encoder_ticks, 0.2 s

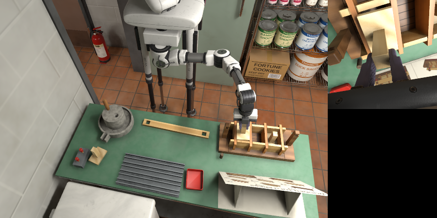R joints -94 97 78 77 -88 -95 16, 597 519 184, 10 14 -99, -3 99 13, 23. Torso joints 667. Base. Camera 1321 320 1321, -55 -17 -82, -22 97 -6
975,3152,2935,2924,1042,964,2227,23,667,0,0,2048

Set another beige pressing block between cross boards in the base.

963,3121,2909,2889,1009,969,2262,0,667,0,0,2048
